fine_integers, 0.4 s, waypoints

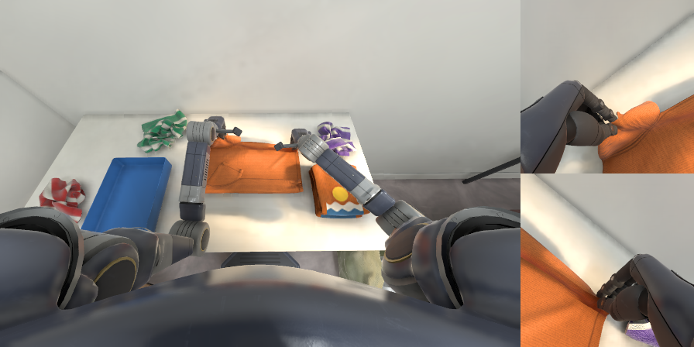R 559 -147 42, 16 0 -99, 99 1 16, 0, tips 15 41 125, 22 53 126, 4 50 126, -13 47 122, -28 49 109. L 590 160 78, 17 0 -99, -99 -1 -17, 0, tips 15 -41 125, 22 -54 127, 2 -49 125, -13 -47 122, -27 -49 109. Base. Head 0 62. Camera 98 -1 660, 47 0 -88, 0 -100 0
55928,-14660,4195,21276,21458,1803,0,1521,4086,12478,2165,5269,12637,409,5009,12562,-1264,4672,12185,-2785,4942,10921,58994,15964,7807,-21456,21231,-1787,0,1547,-4111,12522,2218,-5403,12669,175,-4903,12531,-1268,-4698,12163,-2724,-4858,10872,0,0,0,-9,10808

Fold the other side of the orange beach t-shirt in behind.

54424,-14711,4665,20900,21071,2412,0,2082,7915,10273,1892,2797,11445,495,3875,11925,-1263,4745,12184,-2771,5020,10921,55013,15903,8872,-21139,20912,-2375,0,2048,-8034,10255,1875,-2868,11424,478,-3913,11990,-1267,-4776,12163,-2714,-4909,10919,53,10,-4,-12,10806
